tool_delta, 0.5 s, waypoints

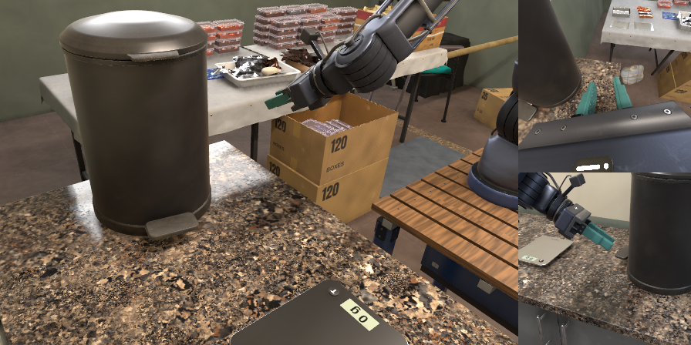R 50 319 826, -62 54 57, 57 -19 80, 30. Camera 537, 2 52 85, 100 -4 0

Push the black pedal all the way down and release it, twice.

R453358475544508487470
